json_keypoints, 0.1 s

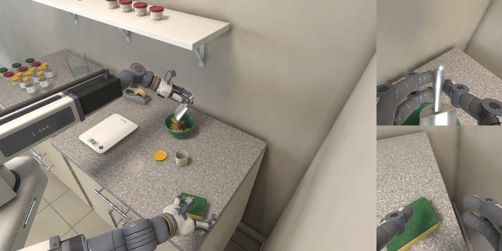R 619 89 92, 66 47 -58, 56 -83 -4, 64, tips 0 -41 145, 12 40 147, -12 40 147. L 654 545 171, 86 -14 -50, -5 -98 19, 7, tips 0 11 145, 12 -13 146, -12 -12 146. Camera 530 -238 735, 11 74 -67, 99 -15 0
{"right": {"points": [539.6, 32.9, 162.1, 595.9, 124.1, 93.7, 642.6, 54.5, 90.7], "thumb": [0.0, -41.1, 145.2], "index": [11.5, 40.0, 146.9], "middle": [-11.5, 39.8, 146.8]}, "left": {"points": [550.8, 561.7, 230.3, 653.0, 531.9, 173.2, 654.3, 558.3, 168.2], "thumb": [0.0, 11.3, 144.8], "index": [11.5, -13.4, 146.2], "middle": [-11.5, -11.8, 146.0]}}

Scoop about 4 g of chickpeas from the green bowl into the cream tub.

{"right": {"points": [539.6, 32.8, 162.0, 596.0, 123.8, 93.7, 642.5, 54.6, 90.7], "thumb": [0.0, -41.3, 145.2], "index": [11.5, 40.1, 146.9], "middle": [-11.5, 40.1, 146.8]}, "left": {"points": [534.1, 558.3, 219.3, 644.4, 533.5, 177.9, 646.0, 553.2, 175.0], "thumb": [0.0, -17.7, 127.7], "index": [11.5, 13.0, 132.7], "middle": [-11.5, 11.7, 133.7]}}
